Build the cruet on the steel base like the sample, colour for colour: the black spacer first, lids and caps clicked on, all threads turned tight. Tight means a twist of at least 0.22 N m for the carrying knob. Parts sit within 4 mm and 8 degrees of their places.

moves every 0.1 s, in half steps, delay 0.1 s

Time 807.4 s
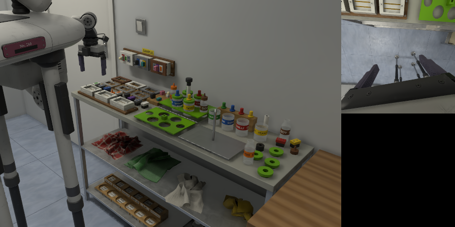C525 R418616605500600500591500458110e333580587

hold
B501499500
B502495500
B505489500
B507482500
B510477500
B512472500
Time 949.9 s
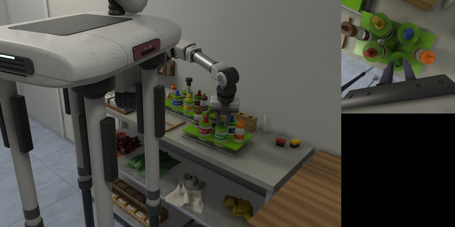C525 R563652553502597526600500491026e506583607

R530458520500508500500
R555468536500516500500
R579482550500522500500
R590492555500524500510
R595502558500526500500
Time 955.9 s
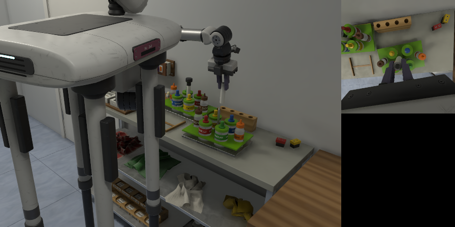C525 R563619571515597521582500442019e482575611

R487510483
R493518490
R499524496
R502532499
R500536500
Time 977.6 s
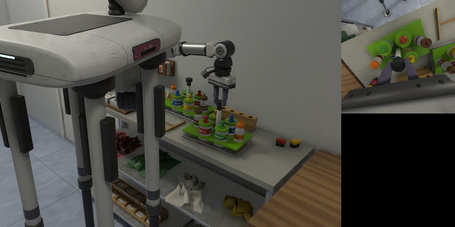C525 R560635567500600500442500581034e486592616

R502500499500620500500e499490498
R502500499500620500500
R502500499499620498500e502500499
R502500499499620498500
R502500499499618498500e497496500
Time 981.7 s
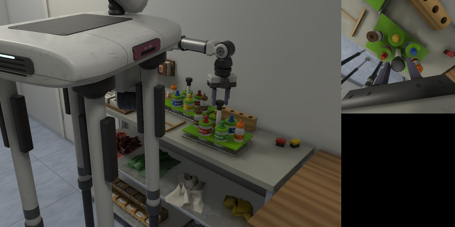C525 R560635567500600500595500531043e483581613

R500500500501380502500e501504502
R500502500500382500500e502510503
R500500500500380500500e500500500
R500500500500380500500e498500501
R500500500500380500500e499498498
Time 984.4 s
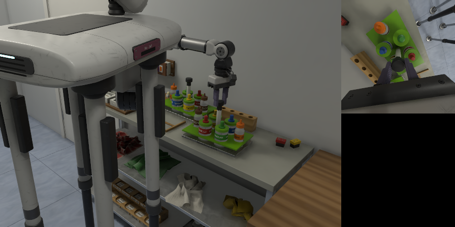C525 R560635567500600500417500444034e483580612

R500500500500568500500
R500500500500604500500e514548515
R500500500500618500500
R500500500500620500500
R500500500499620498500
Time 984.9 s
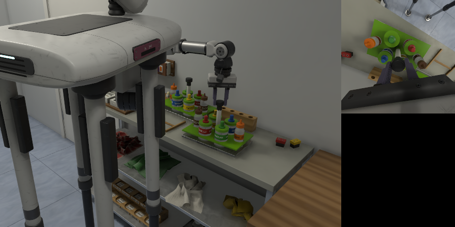C525 R560635567500600500401500511034e485587615

R500500500499620498500e504520505
R500500500499620498500
R500500500499620498500e497498500
R503500500499620498500e500502500
R502500499499620498500e496490498
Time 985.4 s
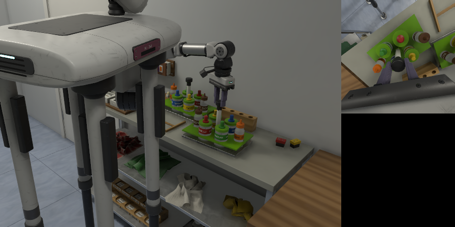C525 R560635567500600500458500591034e487593616

R502500499499620498500e500502500
R502500499499620498500e498502501
R502500499497620500500e500502500
R502500499497620500500
R502500499497620500500e500502500
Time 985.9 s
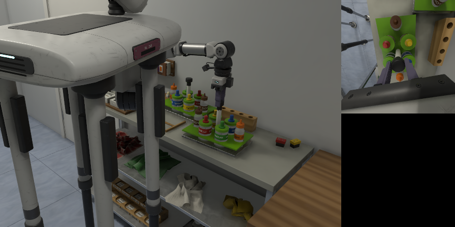C525 R560635567500600501556500583034e487592616

R502500499497620500500e500502500
R502500499497620500500e496488498
R500500497498622501500
R500500497500622500500e500496500
R500500497500620500500e500500500
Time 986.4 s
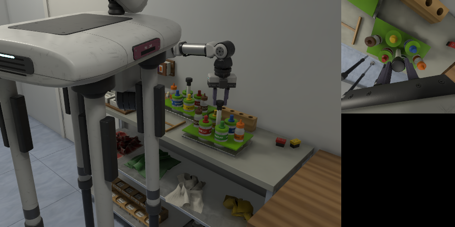C525 R560635567500600500600500494034e486592616

R500500497500620500500e500500500
R500500497500620500500e500500500
R500500497500620500500
R499500498500620500500e500500500
R499500498500620500500e501506502
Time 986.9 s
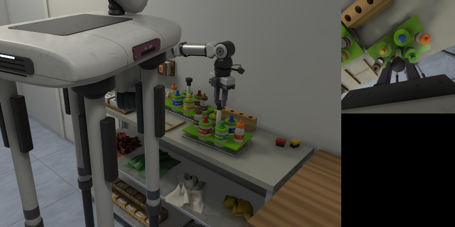C525 R560635567500600500547500412034e487593616

R499500498500620500500
R499500498500622500500
R499500498500596500500
R499500498500552500500
hold
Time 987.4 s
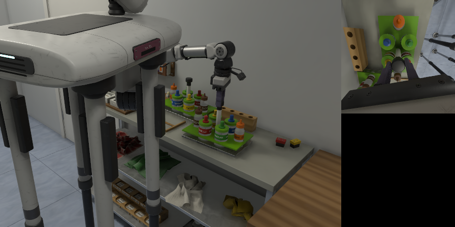C525 R560635567500600500458500409034e489598617

hold
hold
R500500500500500500510
R500500500500500500509
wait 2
R500500500500474500500
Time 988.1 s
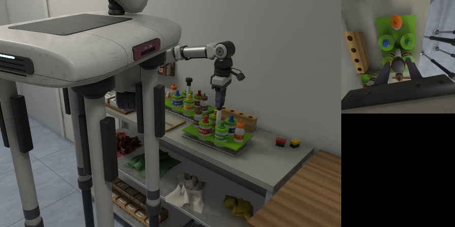C525 R560635567500600500455500411044e489599617

R500500500500432500500
R500500500500396500500
R500500500500382500500e482454493
R500500500500380500500
R498500501498380501500
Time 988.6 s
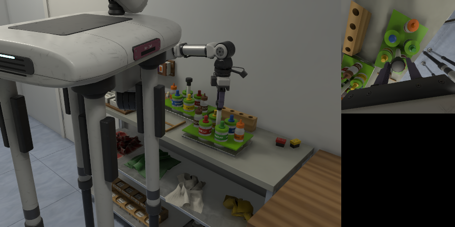C525 R560636567500600500513500401043e487593616

R500498500498380501500
R500500500500380500500
R500500500500380500500e491472492
R500500500500380500500e494482495
R500500500500380500500e498502501
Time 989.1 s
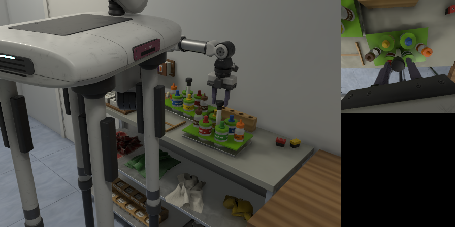C525 R560636567500600500592500460043e484582613

R500500500500382500500e499496498
R500500500500382500500e501506502
R500500500500380500500e499494498
R500500500500380500500e501504502
R500500500500380500500e499496498
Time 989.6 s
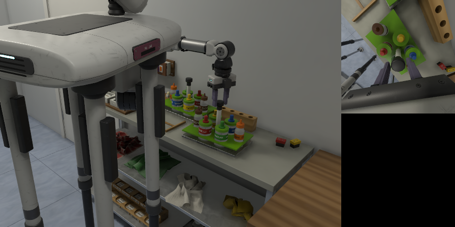C525 R560636567500600500582500558043e484582613

R500500500500380500500e501506502
R500500500500380500500e498494497
R500500500500380500500e500502500
R500500500500380500500e500494497
R500500500498380501500e501504502
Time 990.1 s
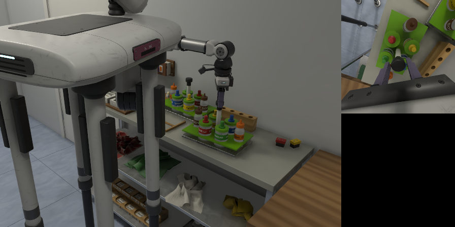C525 R560636567500600500493500600043e483581613

R500500500498380501500e500498500
R500500500500380500500e502510503
R500500500501380502500e502496499
R500500500501382502500e503504500
R500500500500380500500e495488496
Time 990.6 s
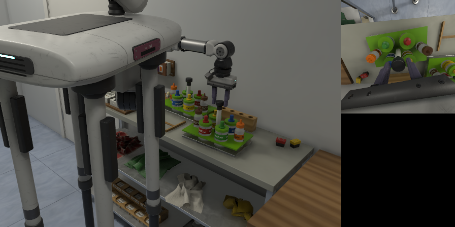C525 R560636567500600500411500545043e484582613

R500500500500380500500e497498500
R500500500500380500500e498490497
R500500500498406501500
R500500500500448500500
hold
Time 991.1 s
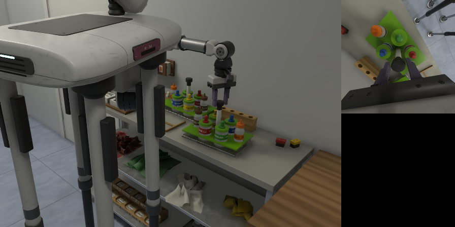C525 R560636567500600500413500451043e483580613

hold
R500500500500502500460
R500500500500502500460
R500500500500500500460
R500500500500500500465
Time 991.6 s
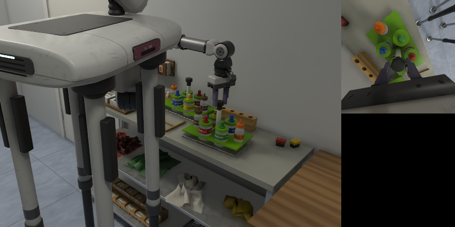C525 R560636567500600500416500445036e483579612

hold
hold
R500500500500524500500
R500500500500568500500e511534511
R500500500500604500500
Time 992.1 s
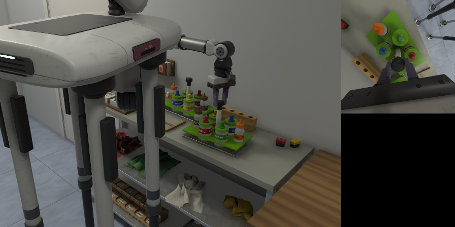C525 R560636567500600500411500454034e483579612

R500500500500618500500
R500500500500620500500
R500500500500620500500e516548511
R500500500500620500500e509526506
R500500500500620500500e504512502
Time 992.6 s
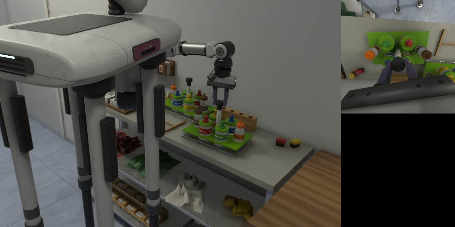C525 R560636567500600500414500550034e486591616

R500500500500620500500e500500500
R500500500500620500500e500500500
R502500499499620498500
R502500499499620498500e502500499
R502500499499620498500
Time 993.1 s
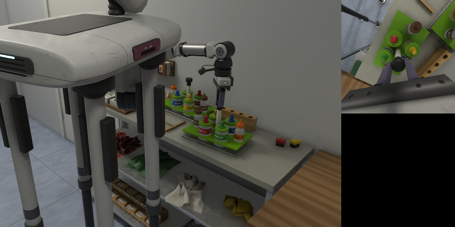C525 R560636567500600500499500600034e487593616

R502500499499620498500e496492498
R502500499499620498500e500502500
R502500499500620500500e496488498
R502500499500620500500e500498500
R502500499500620500500e500498500
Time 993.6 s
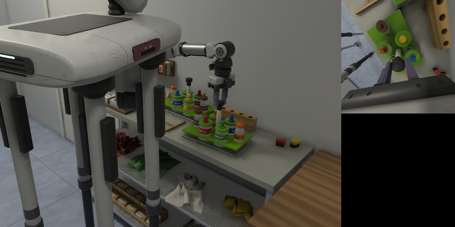C525 R560636567500600500585500553034e487592616

R502500499499620498500e500502500
R500500497497620500500
R500500497500620500500e500498500
R500500497500620500500e501502502
R500500497500620500500e494488499
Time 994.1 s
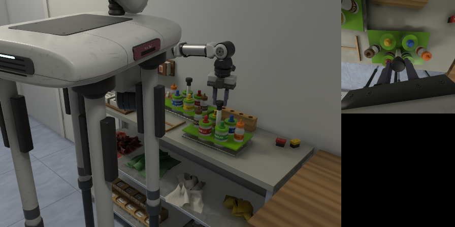C525 R560636567500600500589500455034e487593616

R500500497500620500500e500500500
R499500498500620500500e500502500
R499500498498620501500e503504500
R499500498498620501500
R499500498499620498500
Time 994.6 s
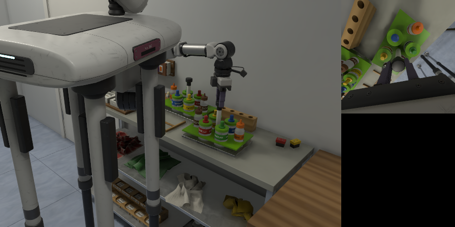C525 R560636567500600500507500400034e487593616

R500500500499596498500
R500500500500552500500
hold
hold
hold
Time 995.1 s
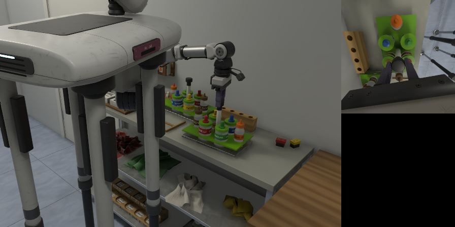C525 R560636567500600500455500411034e489598617

R500500500498500501510
R500500500498500501509
hold
hold
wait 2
R500500500500476500500
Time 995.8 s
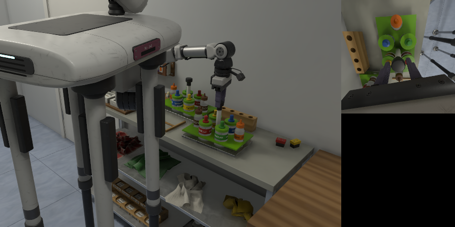C525 R560636567500600500455500411043e489598617

R500500500500432500500e489470496
R500500500500396500500
R500498500500384500500
R499500498500382500500
R500500500501382502500
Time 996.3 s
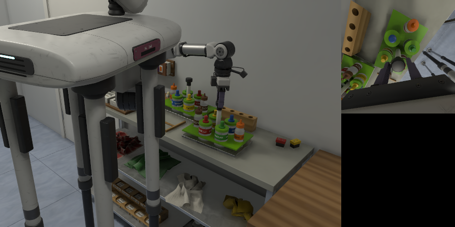C525 R560636567500600500512500401043e486592616

R500500500500382500500
R500500500500382500500
R500500500500380500500e492478493
R500500500498380501500e496486495
R500500500500382500500e500506503
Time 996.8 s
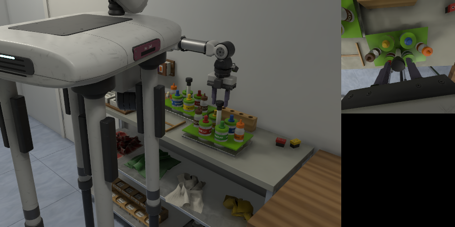C525 R560636567500600500591500459043e483581613

R498500501500382500500e497496500
R500500500500382500500e501506502
R501500502500382500500e499494498
R500500500500382500500e501506502
R500498500500382500500e501504502
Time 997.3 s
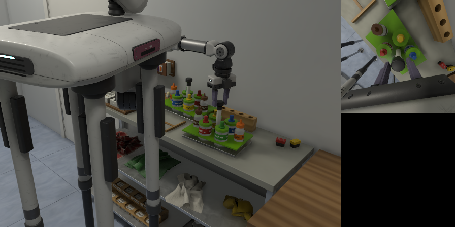C525 R560636567500600500583500556043e483582613

R499500498500380500500e502510503
R500500500500380500500e503504500
R500500500500406500500e502512503
R500500500500450500500
hold
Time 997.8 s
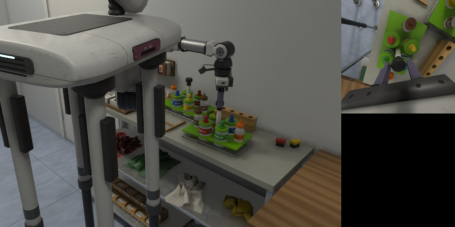C525 R560636567500600500501500600043e484583614

hold
R500500500498500501460
R500500500498500501460
R500500500500500500460
R500500500500500500461
